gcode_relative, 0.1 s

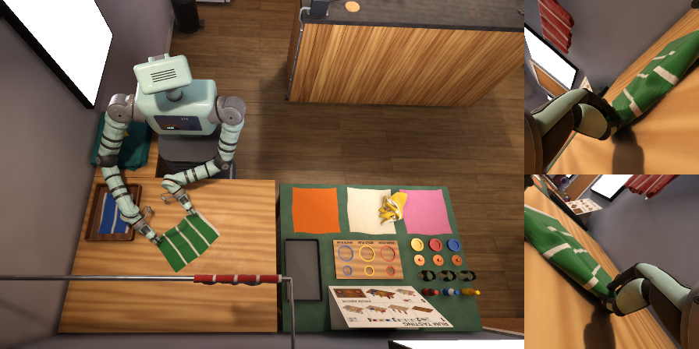R 541 -138 21, 35 32 -88, 65 59 47, 0, tips 13 33 103, 18 44 104, 2 40 105. L 400 19 20, 35 33 -88, -65 -59 -48, 0, tips 14 -36 102, 18 -47 104, 4 -46 104. Base. Camera 758 316 1495, -37 4 -93, 0 100 4

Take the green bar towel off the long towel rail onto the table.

T1 G91 G1 X-0.6 Y-0.4 Z-0.7 A0.0 B0.0 C0.0 S0.3
T2 G91 G1 X-0.5 Y-0.3 Z-0.4
